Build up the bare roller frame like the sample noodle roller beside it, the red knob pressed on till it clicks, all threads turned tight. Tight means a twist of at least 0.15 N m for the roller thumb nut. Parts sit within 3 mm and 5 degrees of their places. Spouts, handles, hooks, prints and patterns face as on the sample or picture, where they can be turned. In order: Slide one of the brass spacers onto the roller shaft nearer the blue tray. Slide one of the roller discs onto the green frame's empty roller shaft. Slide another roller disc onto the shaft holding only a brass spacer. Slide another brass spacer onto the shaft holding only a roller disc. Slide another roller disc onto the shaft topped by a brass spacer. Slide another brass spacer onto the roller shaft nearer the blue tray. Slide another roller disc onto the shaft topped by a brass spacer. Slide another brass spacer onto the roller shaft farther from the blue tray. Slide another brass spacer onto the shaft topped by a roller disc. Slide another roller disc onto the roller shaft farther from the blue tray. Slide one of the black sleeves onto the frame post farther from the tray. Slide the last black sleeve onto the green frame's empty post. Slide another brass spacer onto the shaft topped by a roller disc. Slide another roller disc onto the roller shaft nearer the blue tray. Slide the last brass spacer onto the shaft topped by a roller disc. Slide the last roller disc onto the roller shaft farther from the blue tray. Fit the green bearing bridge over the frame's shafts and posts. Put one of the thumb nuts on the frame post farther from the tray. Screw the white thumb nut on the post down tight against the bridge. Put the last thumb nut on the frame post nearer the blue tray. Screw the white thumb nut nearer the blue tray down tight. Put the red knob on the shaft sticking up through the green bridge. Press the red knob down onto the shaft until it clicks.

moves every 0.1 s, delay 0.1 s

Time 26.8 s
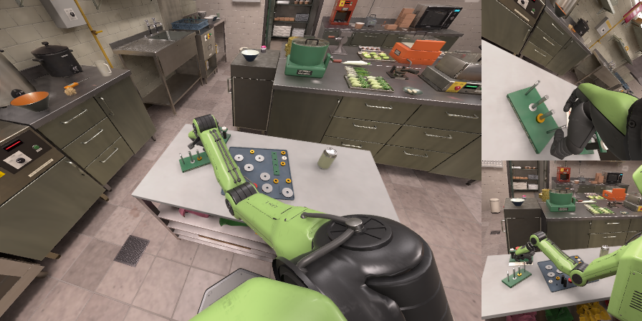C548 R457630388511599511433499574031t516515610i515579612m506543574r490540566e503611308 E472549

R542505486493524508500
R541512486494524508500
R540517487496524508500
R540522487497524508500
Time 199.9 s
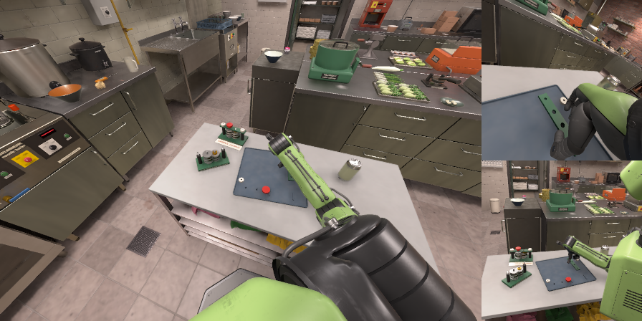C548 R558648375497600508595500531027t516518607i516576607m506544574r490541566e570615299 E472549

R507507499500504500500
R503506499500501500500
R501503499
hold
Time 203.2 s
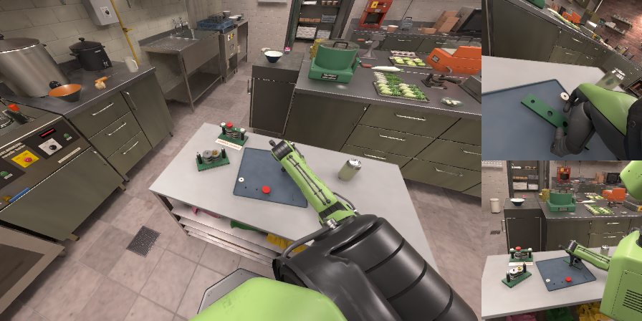C548 R561655375497600508594500534021t517522606i517572608m506544574r490541566e571616296 E472549

R500495500500503500500
R500494500
R500495500500502500500
hold
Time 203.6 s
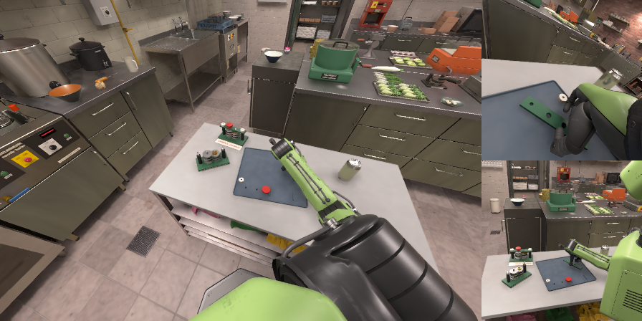C548 R561653375497600508595500530021t517522606i517572608m506544574r490541566e571616297 E472549

hold
hold
R498502503500497500500
R497504506501494500500
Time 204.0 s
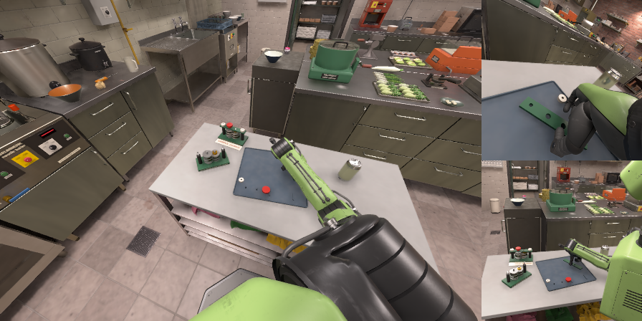C548 R560654376497600508594500533021t517522606i517572608m506544574r490541566e570616298 E472549

R497505505501494500500
R498505503501495500500
R499504501
R500504500500498500500t500504500i500496500
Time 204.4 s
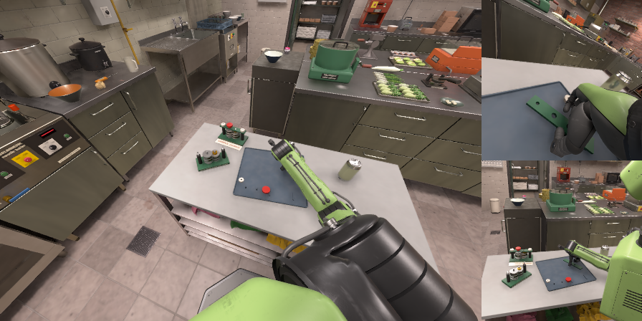C548 R560655378496600509592500538021t517522606i517572608m506544574r490541566e571616297 E472549

R500505500500498500500t500505500i500495500
R500504500500498500500i500495500
R500502500i501495500
Rt500501500i501495500
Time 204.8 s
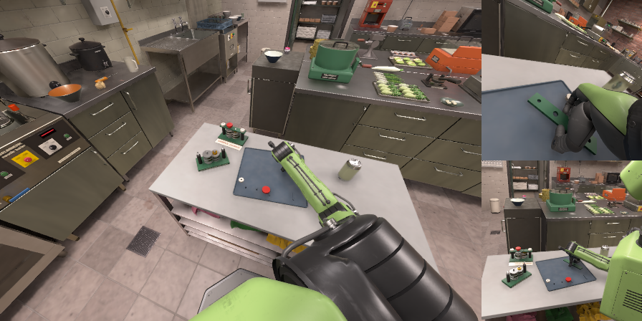C548 R560657378496600509591500541013t517527606i517567608m506544574r490541566e571616296 E472549

Rt500498499i500498499
Rt500503498i501495497m500500498r500500498
Rt500508497i501492496m500500497r500500497
Rt501510497i502492496m500500497
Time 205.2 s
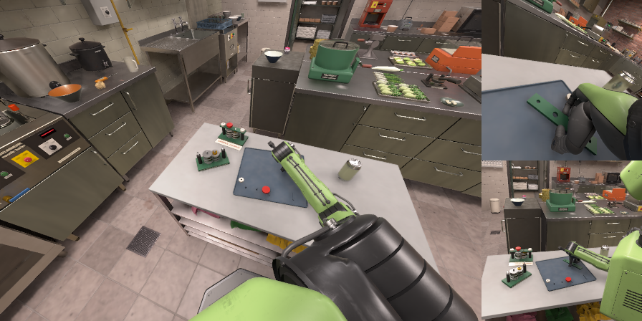C548 R560657378496600509591500541013t517527606i518565607m506544572r490541564e571616296 E472549

R499499500t501511496i502489496m500500497r500500497
R498494500m500500497r500500497
R494488501m500500497
R486483502500494500500m500500497r500501497
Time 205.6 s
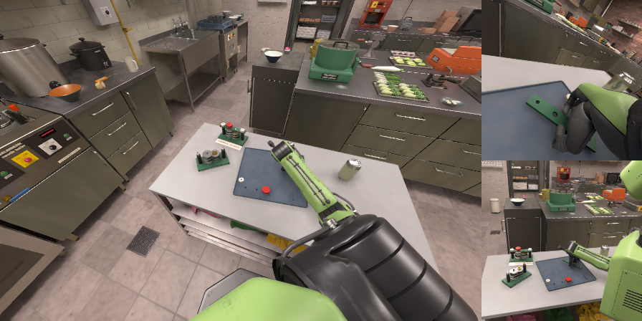C548 R558654378496600509591500542012t517527607i518565608m506544568r490541560e570616297 E472549

R477482502500487500500
R469483503500480500500m500500497r500501497
R461484505500475500500
R455485506500473500500m500500497r500501498
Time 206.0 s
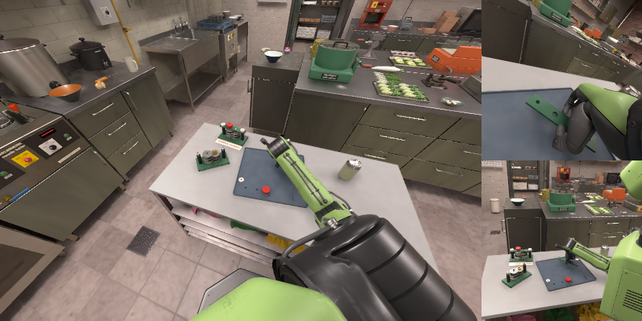C548 R545647379494600507576500564012t517527607i518565608m506544565r490542557e567618297 E472549

R450485506500473500500
R445484506500472500500
R442484506500472500500m500501499
R439484507500472500500
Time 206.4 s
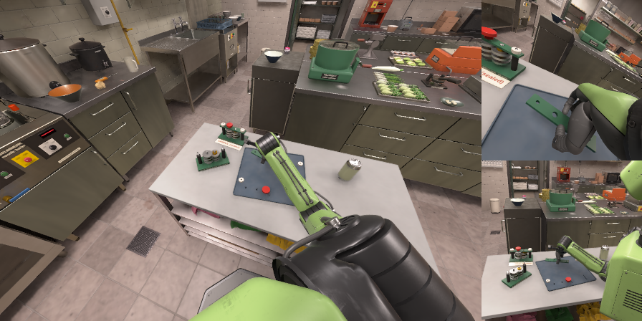C548 R523640382492600504543500590012t517527607i518565608m506544563r490543556e554621300 E472549

R436484508500473500500
R435486507500474500500
R434487507500475500500
R434488507500476500500
